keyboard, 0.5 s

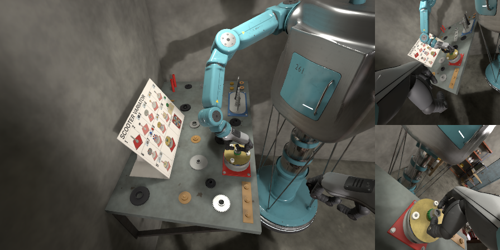R 132 654 506, 1 100 0, 98 0 -22, 15, tips 17 26 107, 17 68 108, 7 43 74. L 268 474 194, 0 100 0, 71 0 -70, 14, tips 17 -27 106, 17 -68 108, 6 -44 74. Base. Camera 757, -8 69 72, 99 12 0

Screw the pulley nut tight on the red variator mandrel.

R> e11 x9 thumb 0 5 0 index 1 -8 0
